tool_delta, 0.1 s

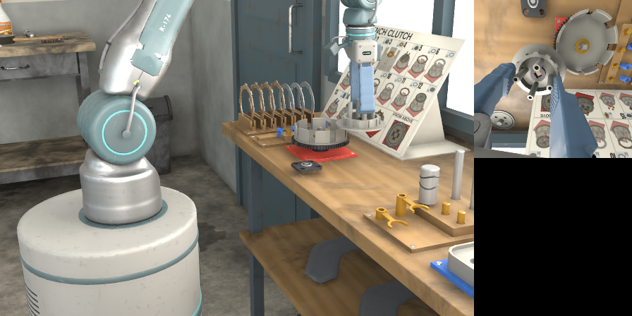R 268 316 1328, 1 100 1, -5 -1 100, 63. Base. Camera 437, -1 31 95, 100 3 0

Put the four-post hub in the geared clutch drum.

R535543495500500538490
